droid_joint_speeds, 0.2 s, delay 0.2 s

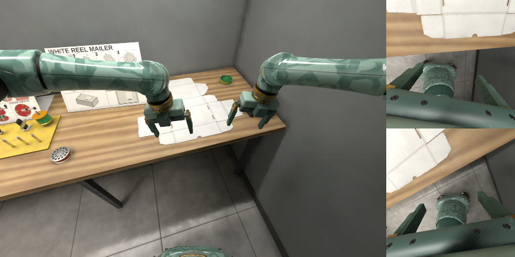R joints 104 40 -108 93 123 -81 73, 523 -188 154, 0 15 -99, 0 -99 -15, 110. L joints 104 26 -107 98 119 -78 92, 484 68 156, 0 -16 -99, 1 -99 16, 110. Torso joints 316. Base. Head 0 50. Camera 152 0 567, 64 0 -77, 0 -100 0

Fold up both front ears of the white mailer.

[0.00, 0.00, 0.00, 0.00, 0.00, 0.00, 0.00, 0.00, 0.00, 0.00, 0.00, 0.00, 0.00, 0.00, 0.00, 0.00, 0.000, 0.110, 0.029, 0.01, 0.00, 0.00]
